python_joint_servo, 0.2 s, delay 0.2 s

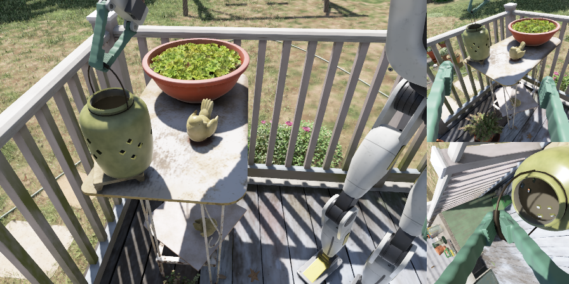R joints 50 66 -24 99 -58 -16 -9, 642 -488 1128, 69 23 -69, -65 -21 -73, 0. L joints 66 50 -57 97 -45 37 -148, 517 121 1155, -2 -97 -24, -97 8 -24, 124. Torso joints 556. Camera 819 101 1386, -48 -59 -64, -77 64 -2
right.servo_j([0.873, 1.152, -0.413, 1.729, -1.012, -0.271, -0.160])
right.gripper.move(0.000)
left.servo_j([1.158, 0.876, -0.988, 1.695, -0.778, 0.638, -2.575])
left.gripper.move(0.124)
torso.move(0.556)

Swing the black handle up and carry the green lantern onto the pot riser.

right.servo_j([0.882, 1.142, -0.427, 1.653, -1.000, -0.277, -0.201])
left.servo_j([1.155, 0.878, -0.987, 1.697, -0.777, 0.640, -2.576])
